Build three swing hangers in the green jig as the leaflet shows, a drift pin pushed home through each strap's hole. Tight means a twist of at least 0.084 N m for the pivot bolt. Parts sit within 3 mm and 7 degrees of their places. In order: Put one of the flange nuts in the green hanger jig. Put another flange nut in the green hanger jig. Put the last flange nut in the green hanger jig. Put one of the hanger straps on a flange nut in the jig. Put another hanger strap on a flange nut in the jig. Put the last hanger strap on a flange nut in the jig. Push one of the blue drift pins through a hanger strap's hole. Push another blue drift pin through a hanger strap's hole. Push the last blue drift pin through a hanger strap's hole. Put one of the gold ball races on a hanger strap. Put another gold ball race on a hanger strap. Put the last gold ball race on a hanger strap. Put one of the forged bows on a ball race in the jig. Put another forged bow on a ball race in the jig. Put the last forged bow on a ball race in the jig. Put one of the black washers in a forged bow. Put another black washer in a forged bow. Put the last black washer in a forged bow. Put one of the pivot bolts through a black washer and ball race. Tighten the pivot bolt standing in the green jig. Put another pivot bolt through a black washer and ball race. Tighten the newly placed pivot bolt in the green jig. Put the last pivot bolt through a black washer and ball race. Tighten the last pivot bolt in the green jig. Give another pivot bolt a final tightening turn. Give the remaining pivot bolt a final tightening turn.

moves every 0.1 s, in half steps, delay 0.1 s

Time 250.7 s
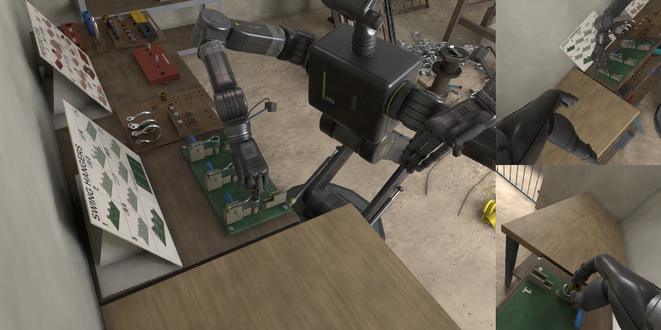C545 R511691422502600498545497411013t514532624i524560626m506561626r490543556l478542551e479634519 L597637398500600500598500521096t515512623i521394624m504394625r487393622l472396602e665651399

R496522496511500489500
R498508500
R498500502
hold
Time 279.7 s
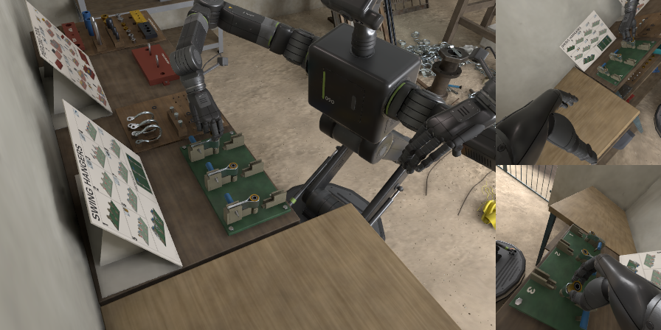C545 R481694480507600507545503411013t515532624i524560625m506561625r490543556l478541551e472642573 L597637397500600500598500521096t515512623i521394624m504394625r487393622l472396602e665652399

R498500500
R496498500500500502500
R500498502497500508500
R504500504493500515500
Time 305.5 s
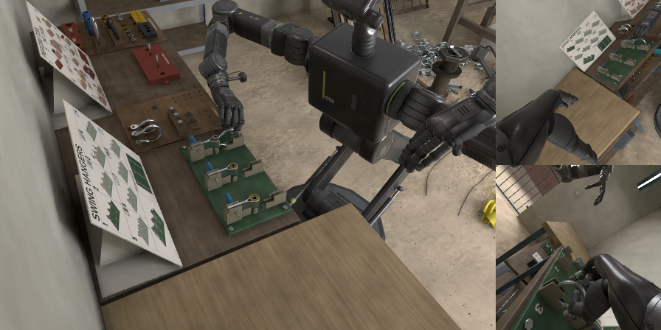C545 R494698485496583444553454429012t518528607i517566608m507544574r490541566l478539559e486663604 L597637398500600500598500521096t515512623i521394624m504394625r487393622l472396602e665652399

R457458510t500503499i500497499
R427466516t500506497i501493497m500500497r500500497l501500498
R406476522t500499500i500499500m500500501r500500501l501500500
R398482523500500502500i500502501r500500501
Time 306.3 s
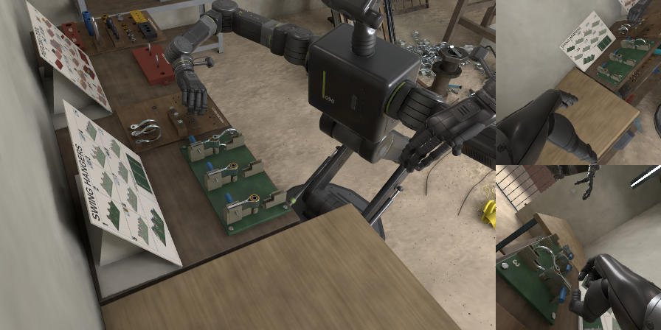C545 R464688491496583444554455429008t518530606i518563608m507544575r490540566l479539559e484661602 L597637398500600500598500521096t515512623i521394624m504394625r487393622l472396602e666651399

R394496523500502502500
R394496523
R400498523
R408496522502500502500
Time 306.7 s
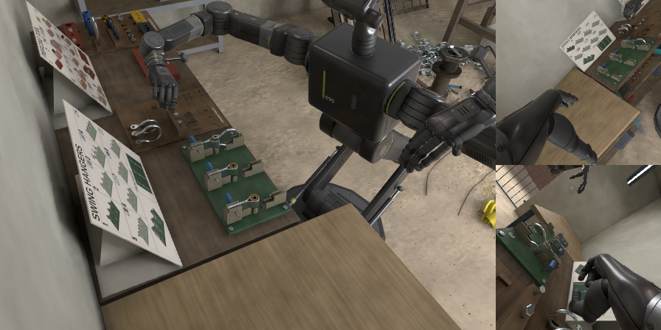C545 R442688496495583444553455429009t518530606i518563608m507544575r490540566l479539560e480660595 L597637398500600500598500521096t515512623i521394624m504394625r487393622l472396602e666651399

R427498516
R451498510
R476498506500502502500
hold
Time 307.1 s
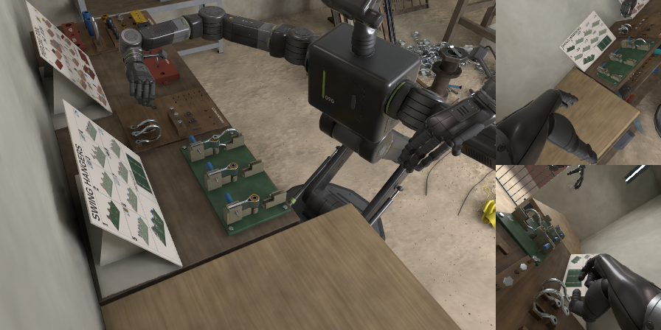C545 R427688499495583445554455429009t518530606i518563608m507544575r490540566l479539560e475660586 L597637398500600500598500521096t515512623i521394624m504394625r487393622l472396602e666651399

hold
R502498502
hold
hold
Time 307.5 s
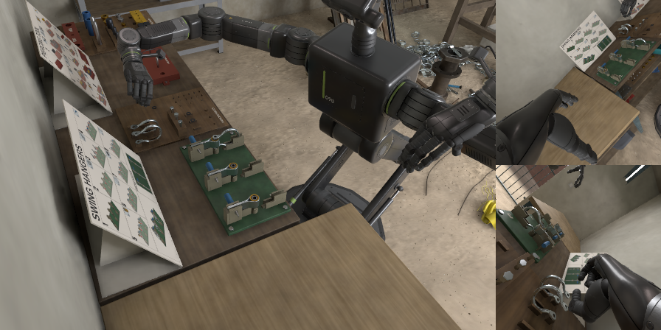C545 R426688500494583445554456428009t518530606i518563608m507544575r490540566l479539560e474660586 L597637398500600500598500521096t515512623i521394624m504394625r487393622l472396602e666651399

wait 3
R508520497510498505500
R513542493519496510500
R517550490521496510500
R513546493519498508500
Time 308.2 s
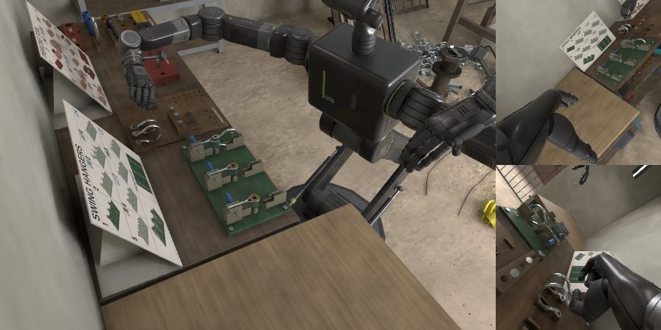C545 R427692499492586450556462426009t518530606i518563608m507544575r490540566l479539560e474661586 L597637398500600500598500521096t515512623i521394624m504394625r487393622l472396602e666651399

R508538497510498505500
R504530502
R502514502500500502500
hold
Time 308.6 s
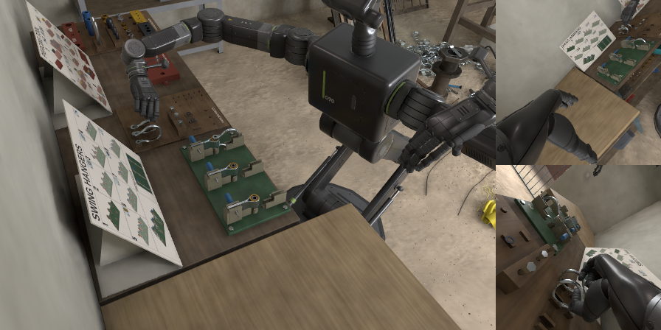C545 R428701498489590457558471424009t518530606i518563608m507544575r490540566l479539560e474662585 L597637398500600500598500521096t515512623i521394624m504394625r487393622l472396602e666651399

hold
R502498502
hold
Rt500505500i501495500
hold
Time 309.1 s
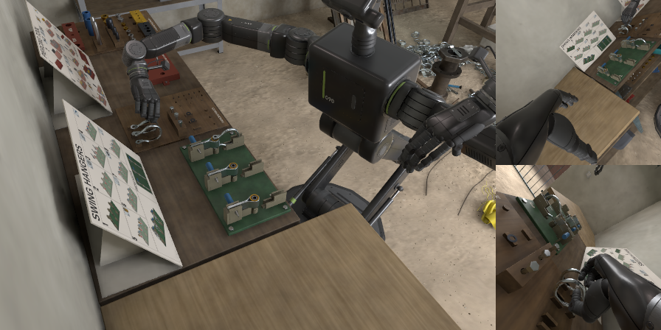C545 R428701498488590457558471424009t518530606i518563608m507544575r490540566l479539560e474662586 L597637398500600500598500521096t515512623i521394624m504394625r487393622l472396602e666651399

Ri501495500
Ri500495500
Rt500501500i500495500
Rt499501500i500495500
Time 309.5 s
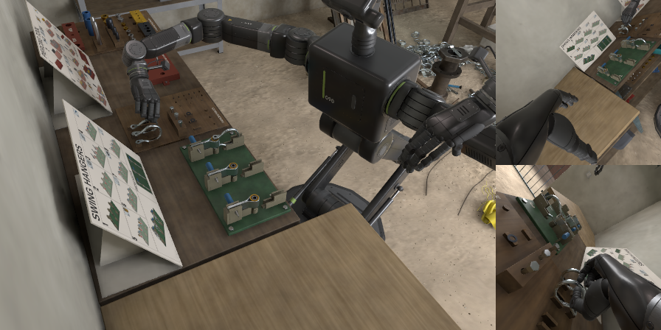C545 R428701498488590457558471424001t518535606i519558608m507544575r490540566l479539560e474662586 L597637398500600500598500521096t515512623i521394624m504394625r487393622l472396602e666651399

Rt500499500i500499500
Rt500506497i501494496m500500498r500500499l500500499
Rt502513492i503488491m500500497r500500497l500500497
Rt503518489i504483488m500500497
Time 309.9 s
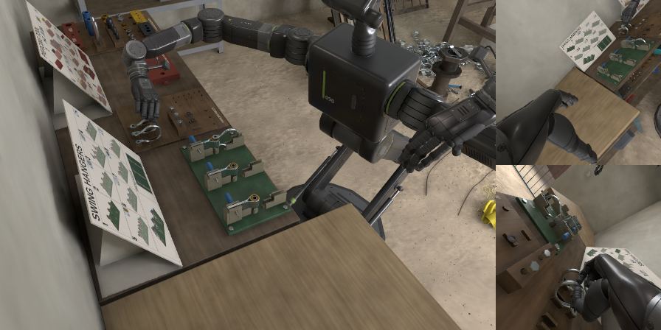C545 R428701498488590457558471424000t518535606i519555608m507544574r490540566l479539560e474662586 L597637398500600500598500521096t515512623i521394624m504394625r487393622l472396602e666651399

Rm500500497r500500497
Rt502517490i503484490m500500497r500500497l501501498
Rm500500497l501501498
Rt502517490m500500497r500500497l501501498
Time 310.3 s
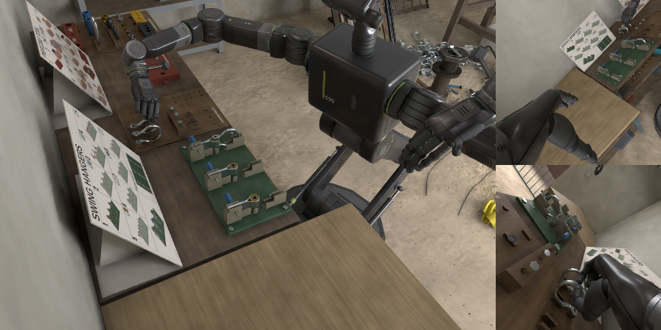C545 R428701498488590457558471424000t518537605i519553607m507544570r490540562l479540556e474662586 L597637398500600500598500521096t515512623i521394624m504394625r487393622l472396602e666651399

Ri503483489m500500497r500500497l500500498
R500496500
R500482500m500500497r500501497l500500498
R502466500
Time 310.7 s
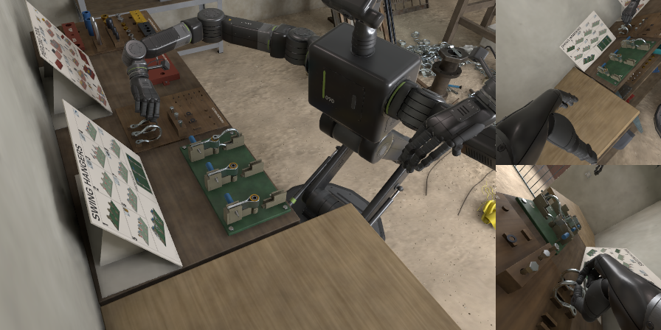C545 R428701498489590457558471424000t518537605i519553608m507544566r490540559l479540554e474662586 L597637398500600500598500521096t515512623i521394624m504394625r487393622l472396602e666651399

R504452500
R510444497i503484487m500501498r499501499l500501499
R525430490498500498500
R545420482496500496500
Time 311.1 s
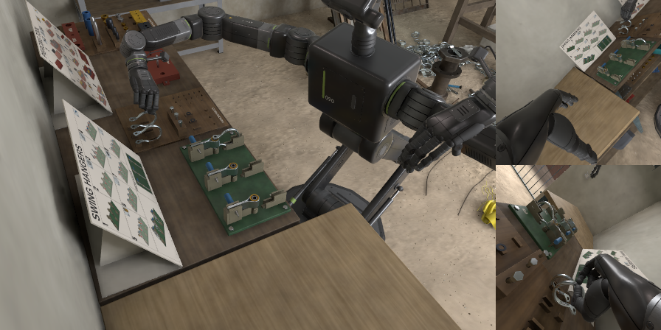C545 R429692498489590457558471424000t518537605i519553608m507544564r490541557l478541552e474660586 L597637398500600500598500521096t515512623i521394624m504394625r487393622l472396602e666651399

R564422472496500496500r500501499l500501499
R579432465496500496500
R589444460496500496500e512484521
R595456458494500497500
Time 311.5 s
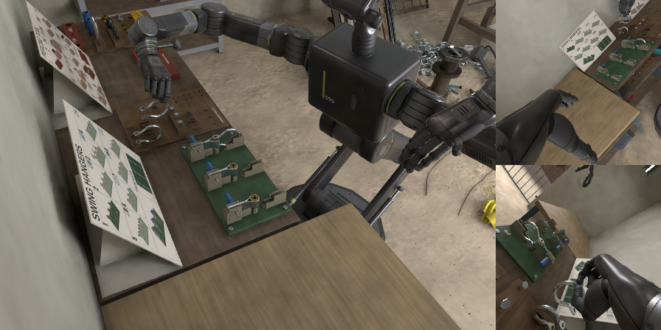C545 R443677492491589455557468425000t518537605i520553608m507545563r490542556l478542551e476657589 L597637398500600500598500521096t515512623i521394624m504394625r487393622l472396602e666651399

R600468455494500497500
R602478455494500497500
R602488455496500496500
R600494455494500497500
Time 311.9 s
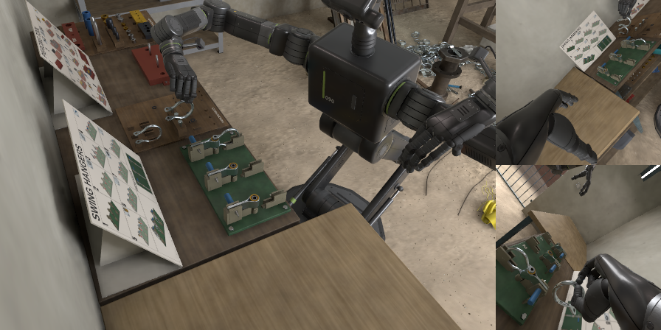C545 R463671482492587452556464426000t518537605i520553608m507545563r490542556l478542551e477656591 L597637398500600500598500521096t515512623i521394624m504394625r487393622l472396602e665651399

R602500453494500497500e495490490
R602508455494500497500e495486486
R602516455494500497500
R602522455494500497500
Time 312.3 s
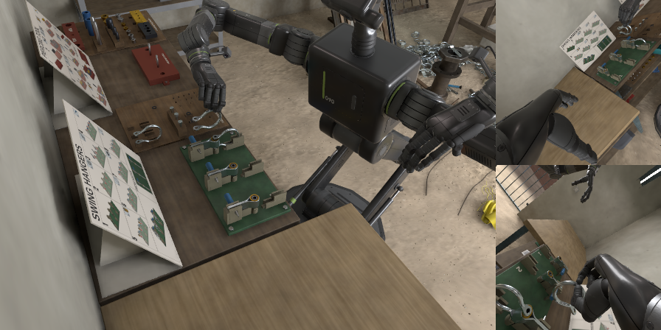C545 R484672472494586449555460427000t518537605i520553608m507545563r490542556l478542551e477654590 L597637398500600500598500521096t515512623i521394624m504394625r487393622l472396602e665652399

R598532455496500496500
R591538458496500496500e482478459
R583546463496500496500e484478455
R572548470496502498500e486476453
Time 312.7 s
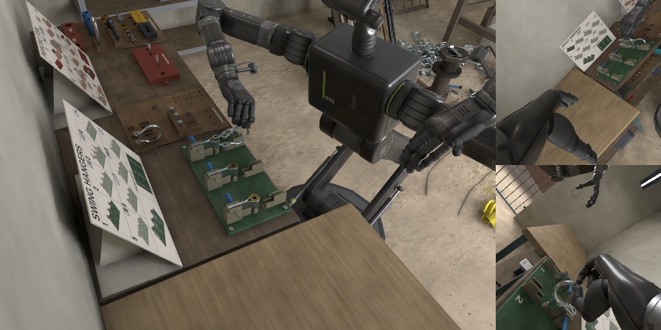C545 R504680463496584446554457428000t518537605i520553608m507545563r490542556l478542551e474651582 L597637398500600500598500521096t515512623i521394624m504394625r487393622l472396602e665652399

R556544479496500498500
R541538486
R521524492498500498500
hold
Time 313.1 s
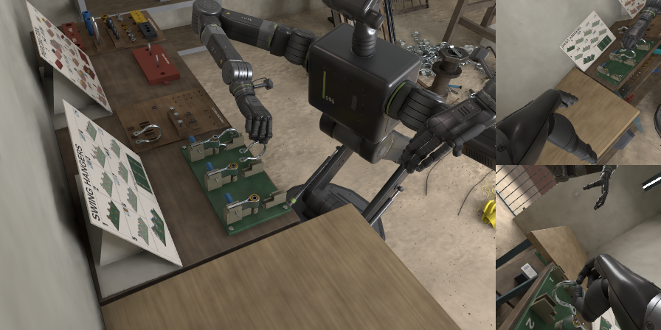C545 R514688459497583445554455429000t518537605i520553608m507545563r490542556l478542551e471649573 L597637398500600500598500521096t515512623i521394624m504394625r487393622l472396602e665652399

hold
hold
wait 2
R498498502
hold
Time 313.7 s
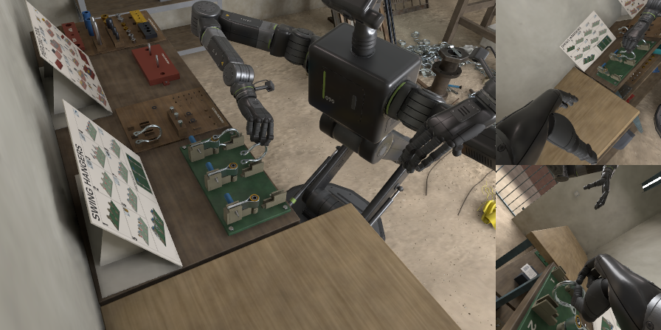C545 R514689458497583444554454429000t518537605i520553608m507545563r490542556l478542551e470651572 L597637398500600500598500521096t515512623i521394624m504394625r487393622l472396602e665651399

R498498504
hold
hold
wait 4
R500508502498500502500
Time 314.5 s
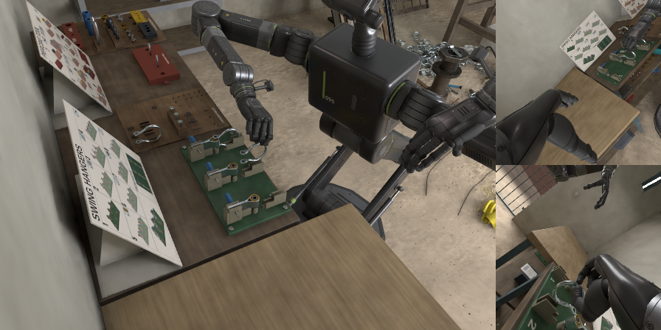C545 R514689459497583444554454429000t518537605i520553608m507545563r490542556l478542551e471650573 L597637398500600500598500521096t515512623i521394624m504394625r487393622l472396602e665652399

R500520502498502502500
R500528502498502502500
R500530502t503517490r500501500
R500528502
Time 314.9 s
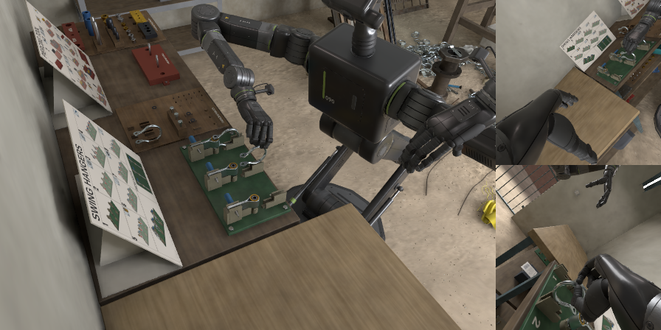C545 R514693458495583444553454429000t518537605i520553608m507545563r490542556l478542551e470654572 L597637398500600500598500521096t515512623i521394624m504394625r487393622l472396602e665652399

R498524502
R494516501
R492508499
R490500497
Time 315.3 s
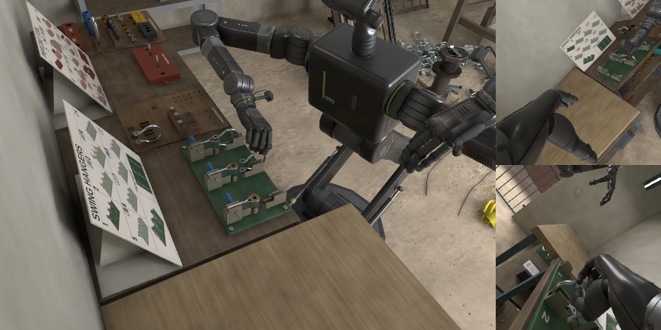C545 R514698458495582443554454429000t518537605i520553608m507545563r490543556l478542551e470658572 L597637398500600500598500521096t515512623i521394624m504394625r487393622l472396602e665652399

R490496497
R490494497
R492496497
R494498499
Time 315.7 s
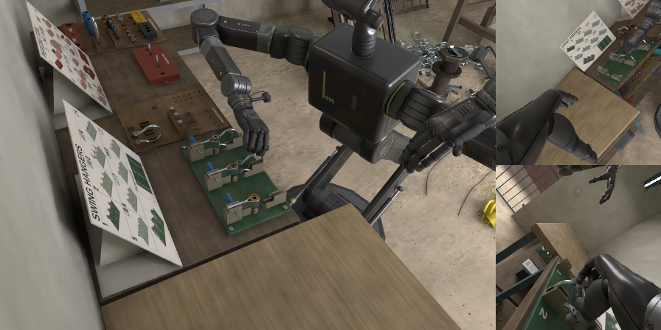C545 R512698457495582443554454429000t518537605i520553608m507545563r490543556l478542551e470657572 L597637398500600500598500521096t515512623i521394624m504394625r487393622l472396602e665651399

hold
hold
hold
R494498499
R488500495e500480496
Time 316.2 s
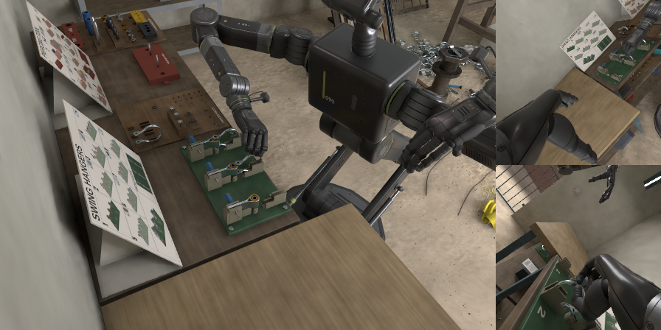C545 R511698457495582443554454429000t518537605i520553608m507545563r490543556l478542551e470656572 L597637398500600500598500521096t515512623i521394624m504394625r487393622l472396602e665652399

R486500495e501480492
R490500497
R494500501
hold
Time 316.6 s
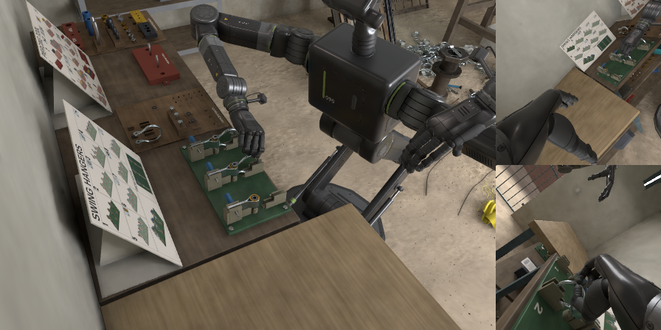C545 R508698456495582443554454429000t518537605i520553607m507545563r490543556l478542551e470653571 L597637398500600500598500521096t515512623i521394624m504394625r487393622l472396602e666651399

hold
hold
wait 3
R502500502
hold
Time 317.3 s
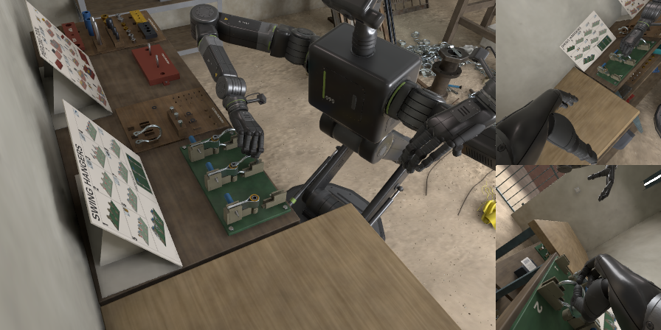C545 R508698456495582443554454429000t518537605i520553607m507545563r490543556l478542551e470653571 L597637398500600500598500521096t515512623i521394624m504394625r487393622l472396602e666651399

hold
hold
Rt503513493i503487491
Rt501505498i501495497
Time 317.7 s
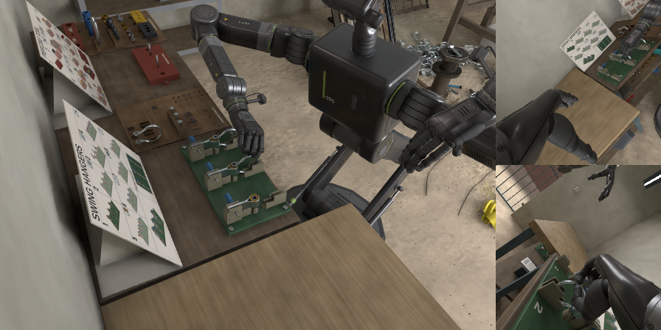C545 R508698456495582443554454429000t518537605i520553607m507545563r490543556l478542551e470653571 L597637398500600500598500521096t515512623i521394624m504394625r487393622l472396602e666651399

Rt500499500i501500500
Rt500499500i500501500
Rt500498500i500501500
Rt500498500i499502499
Rt500494500i499507499m500500502r500499501l500499501
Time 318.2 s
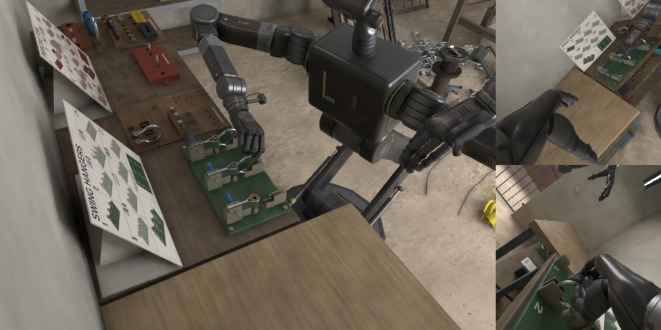C545 R508698456495582443554454429000t518535605i519555608m507545563r490543556l478542551e470653570 L597637398500600500598500521096t515512623i521394624m504394625r487393622l472396602e666651399

Rt499490501i498513499m500499506r500500503l500500503
Rt499492502i498510500r500499504l500499504
Rt499497501m499500506r500497505l501498506
Rt500501500m499500506r500498506
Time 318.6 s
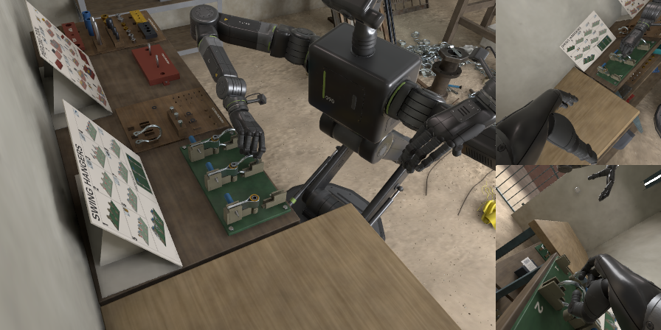C545 R508699456495582444554454429014t517526606i518566607m507544568r490543559l478542554e470653570 L597637398500600500598500521096t515512623i521394624m504394625r487393622l472396602e666651399

Ri500499500l500499502
Rr500501503l500500502
Rr500500502
hold
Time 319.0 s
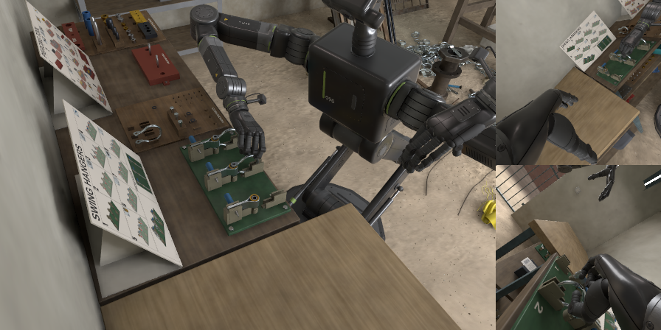C545 R508699456495582443554454429013t517527606i517567607m506544574r490541565l478540558e470653570 L597637398500600500598500521096t515512623i521394624m504394625r487393622l472396602e666651399

Rl501499501
R496488504t500501500
R491470507t500504499i501496499m500500499r500500499l501500499
R481462512t500502500i500498500m500500501r500500501l501500500e511456515
R469470515t500504499i500497499m501500500r500500499l500500499e510482525
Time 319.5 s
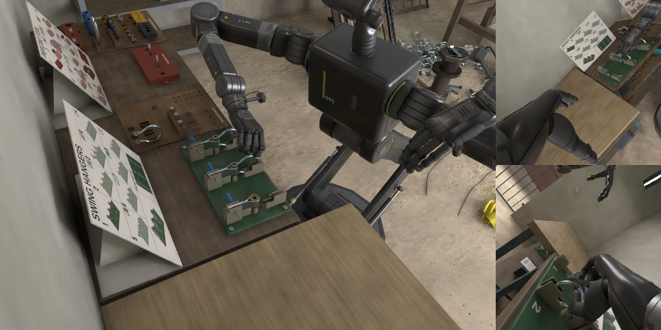C545 R507696456495582443554454429011t518528606i518566607m506544573r490540566l479539559e470650571 L597637398500600500598500521096t515512623i521394624m504394625r487393622l472396602e666651399

R461482517t501509497i501492497m500500498r500500498l500500498
R458486520t500499500i500499500m500500501r499500500l500500501
R450486524t500503499i500496499m500500499r500500499l500500499
R429486534t499495502i499504502m500500502r500500502l500500502
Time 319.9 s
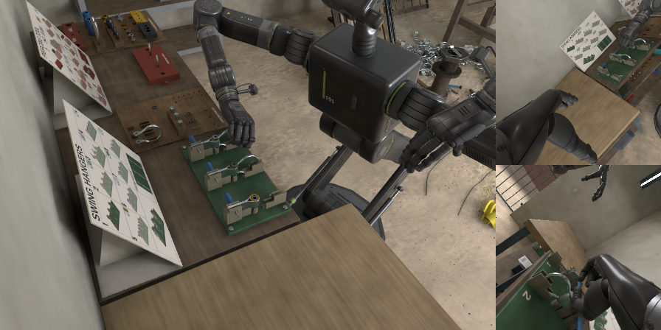C545 R500692459495582443553454429002t518535604i518560605m506543572r490540564l479539558e472651577 L597637398500600500598500521096t515512623i521394624m504394625r487393622l472396602e666651399

R409486544l500500501
R398488549
R396488547502500502500
R396492545e510506519
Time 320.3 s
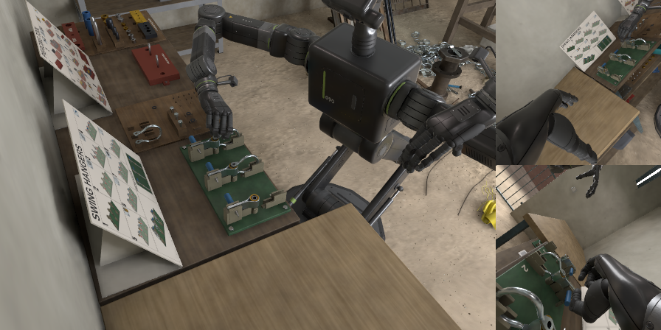C545 R483689467495582443553454429008t517531606i518564607m506543574r490540566l479539560e475660587 L597637398500600500598500521096t515512623i521394624m504394625r487393622l472396602e666651399

R398492545e507502513
R398494547e505502510
R396496547
R398496547
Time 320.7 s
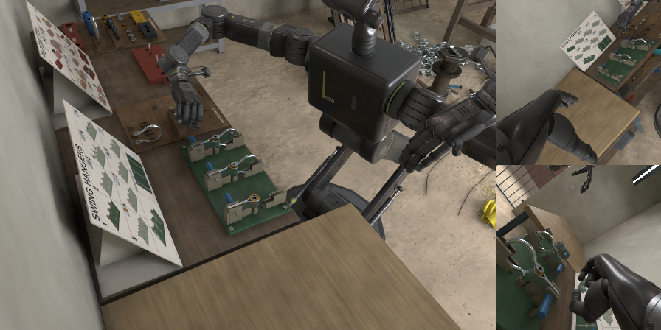C545 R462688476495583444554455429008t517530606i518564607m506543574r490540566l479539560e477661590 L597637398500600500598500521096t515512623i521394624m504394625r487393622l472396602e666651399

R400496545
R402498545
R413500540502500502500
R434498530
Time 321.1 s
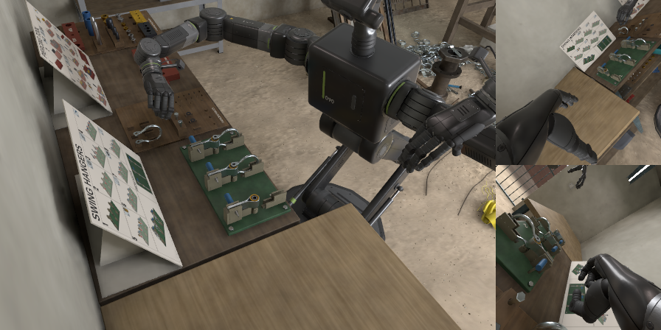C545 R441688485495583444554455429008t517530606i518564607m506543574r490540566l479539560e475662588 L597637398500600500598500521096t515512623i521394624m504394625r487393622l472396602e665652399

R458498520
R481496510
hold
hold
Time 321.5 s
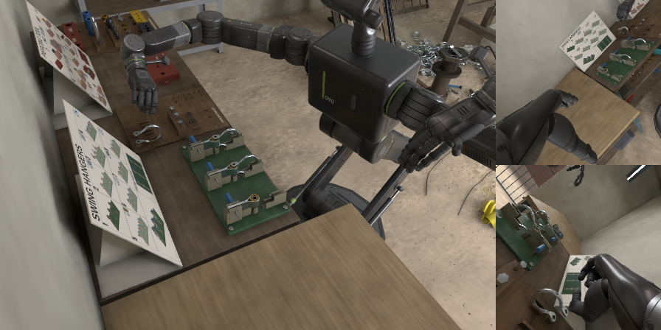C545 R431688490495583444554456428008t517530606i518564607m506543574r490540566l479539560e473663584 L597637398500600500598500521096t515512623i521394624m504394625r487393622l472396602e665652399

hold
R500498502
hold
hold
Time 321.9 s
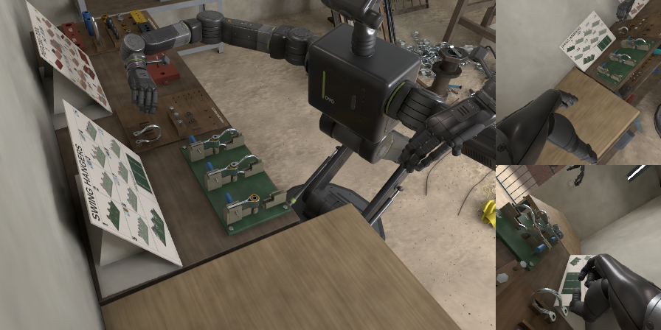C545 R431687490494583445554456428008t517530606i518564607m506543574r490540566l479539560e473663584 L597637398500600500598500521096t515512623i521394624m504394625r487393622l472396602e665652399

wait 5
R502498500
hold
hold
hold
R506520503498502500500
R510542505
R510550505498502498500
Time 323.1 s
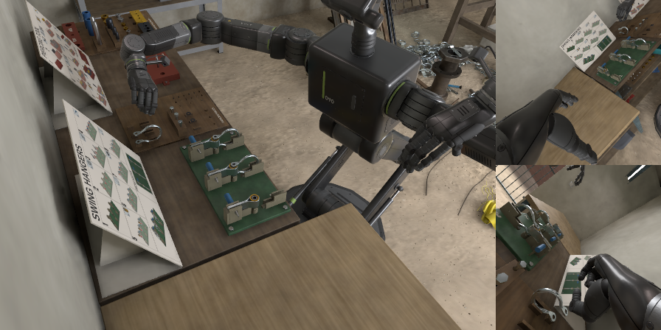C545 R431689490494583444554456428008t517530606i518564607m506543574r490540566l479539560e474663584 L597637398500600500598500521096t515512623i521394624m504394625r487393622l472396602e665652399

R508544505498502498500
R506536503
R504528502
R502514500e502514500
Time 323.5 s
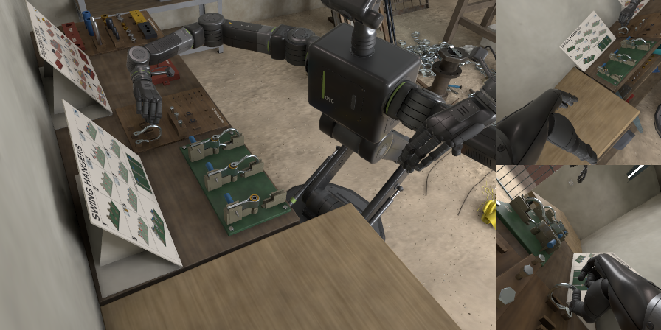C545 R433699490494582444552454428008t517530606i518564607m506543574r490540566l479539560e475667586 L597637398500600500598500521096t515512623i521394624m504394625r487393622l472396602e665652399

hold
R500500502
hold
hold
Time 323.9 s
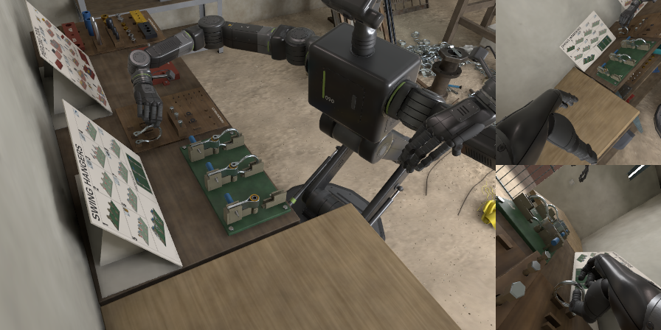C545 R433701490494582444552455428008t517530606i518564607m506543574r490540566l479539560e475668586 L597637398500600500598500521096t515512623i521394624m504394625r487393622l472396602e666651399

Rt500505500i500495500
hold
hold
Ri500495500
hold
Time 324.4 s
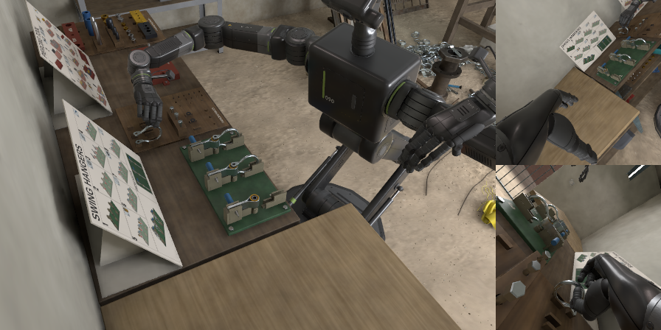C545 R433701490494582444552455428002t517535606i518560608m506543574r490540566l479539560e475668586 L597637398500600500598500521096t515512623i521394624m504394625r487393622l472396602e666651399

Rt500501500i500495500
Rt501502500i501495500
Rt500501500i500499500
Rt501505497i501494496m500500499r500500499l500500499
Rt502512492i503488491m500500497r500500497l501500497
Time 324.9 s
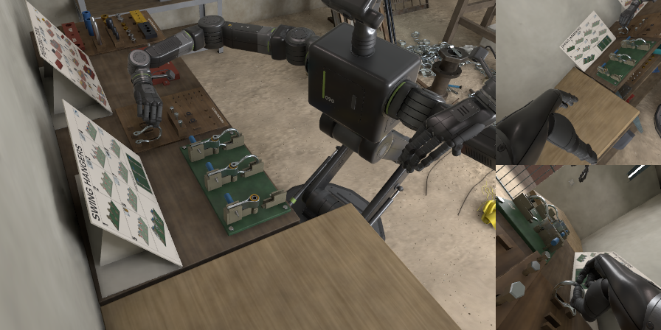C545 R433701490494582444552454428000t517536607i519555609m506543574r490540566l479539560e475668586 L597637398500600500598500521096t515512623i521394624m504394625r487393622l472396602e666651399

Rt502518488i504483487
Ri504484489m500500497r500500497
Rt502517490i504483488m500500497r500500497l501500497
Rm500500497
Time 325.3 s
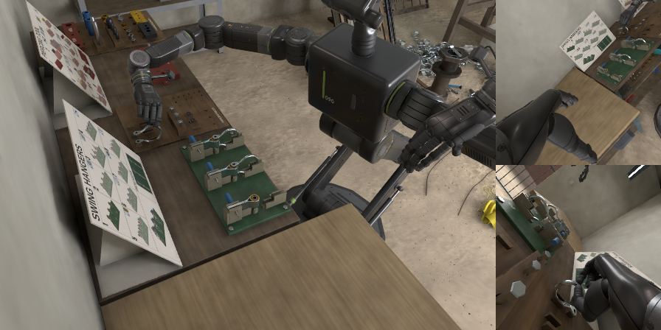C545 R433701490494582444552455428000t518538605i519554607m506543571r490540563l479539557e475668586 L597637398500600500598500521096t515512623i521394624m504394625r487393622l472396602e666651399

Rm500500497r500500497
Rm500500497r500500497l500500498
hold
R502494500i504483488m500500497r500501497l500501498
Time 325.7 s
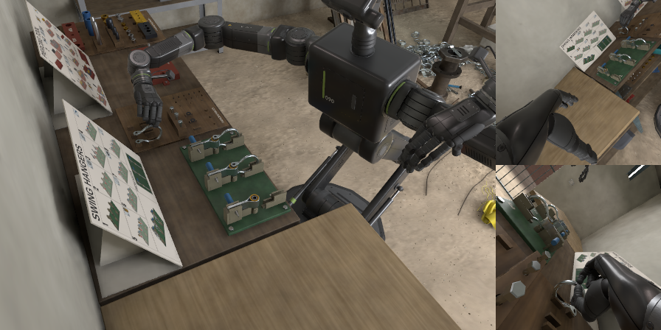C545 R433701490494582444552455428000t518538605i519554607m506543567r490540560l479539554e475668586 L597637398500600500598500521096t515512623i521394624m504394625r487393622l472396602e666651399

R502480500
R502464500
R504452502m500501498r499501499l500501499
R506444499
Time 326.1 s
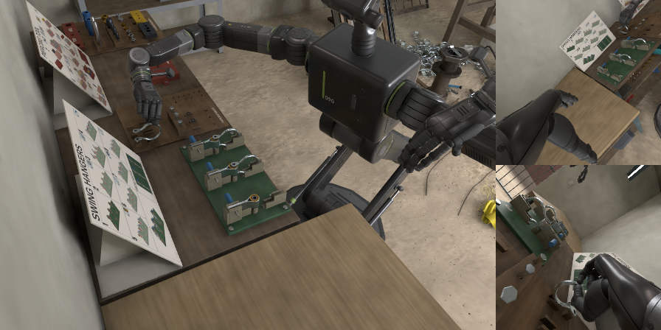C545 R433697490494582443552454428000t518538605i519554608m507543564r491541557l479540552e475668586 L597637398500600500598500521096t515512623i521394624m504394625r487393622l472396602e666651399

R510424497
R513406493m500501499r500502499l500501499
R521394488e498464496
R530392481
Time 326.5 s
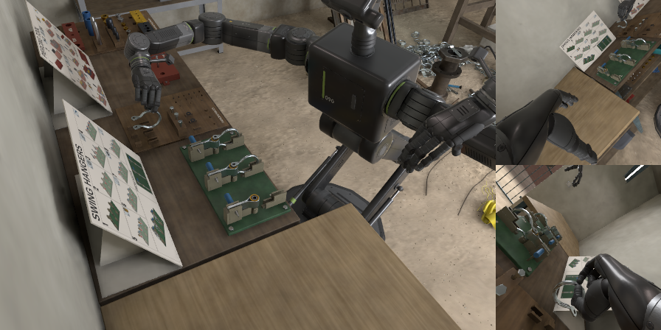C545 R434683489494582444552454428000t518538605i519554608m507545563r490542557l478541551e475664586 L597637398500600500598500521096t515512623i521394624m504394625r487393622l472396602e666651399

R540392476
R548398472
R555406467
R563412460
